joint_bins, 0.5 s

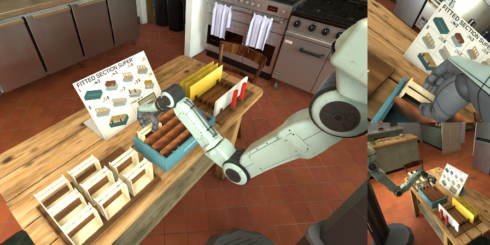R joints -32 19 104 -1 -84 1, 586 331 124, 2 1 -100, 86 51 3, 28, tips 18 32 149, 31 79 150, 8 79 150, -13 51 69. Torso joints 617. Base. Camera -170 447 871, 68 -25 -69, -32 -95 2

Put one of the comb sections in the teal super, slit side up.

128 128 128 128 128 128 68 128 121 129 128 131 129 128 132 129 128 128 128 128 128 128 128
